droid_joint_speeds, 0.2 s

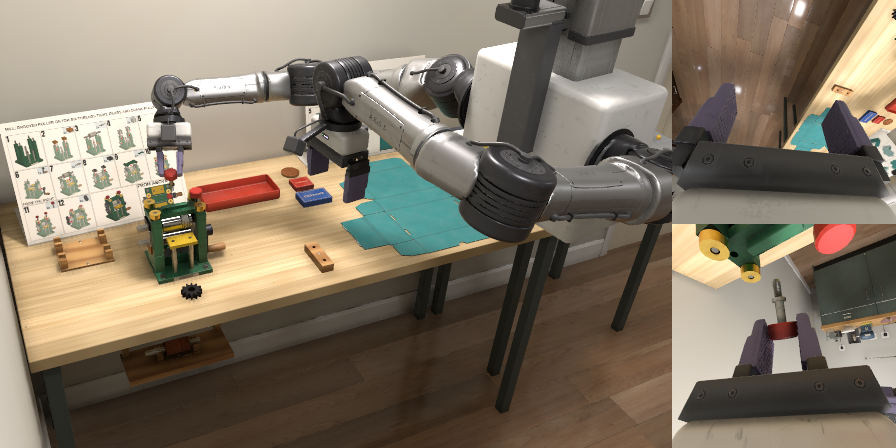R joints 45 68 -39 62 -70 83 100, 528 -581 264, 27 56 -79, -90 44 0, 28. L joints 103 5 -84 93 103 -96 89, 440 -87 463, 0 0 -100, 0 -100 0, 94. Torso joints 627. Base. Camera 1069 742 1043, -51 -67 -54, -82 57 7

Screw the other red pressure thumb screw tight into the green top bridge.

[0.00, -0.43, 0.23, -0.90, 0.37, -0.33, -0.27, 0.81, 0.00, 0.00, 0.00, 0.00, 0.00, 0.00, 0.00, 0.00, 0.000, 0.000, 0.000, 0.00]
